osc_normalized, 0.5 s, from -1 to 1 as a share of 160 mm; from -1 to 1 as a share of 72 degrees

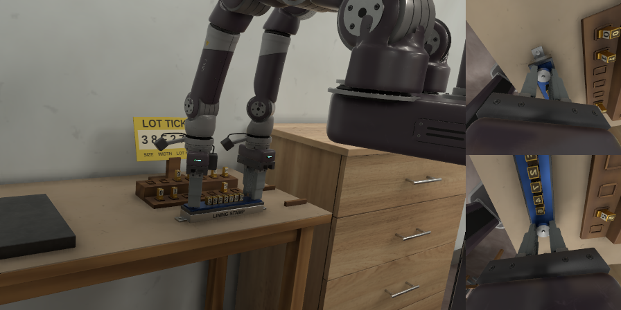R 397 -119 829, -1 -1 -100, 93 -36 0, 25. L 468 42 829, 0 0 -100, 59 -81 0, 25. Base. Camera -81 825 1147, 49 -85 -21, -85 -52 10

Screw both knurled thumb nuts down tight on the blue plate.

[0.002, 0.000, -0.002, 0.000, -0.007, -0.394, 0.14, 0.001, -0.005, -0.002, 0.005, 0.001, -0.400, 0.14, 0.000, 0.000, 0.000]
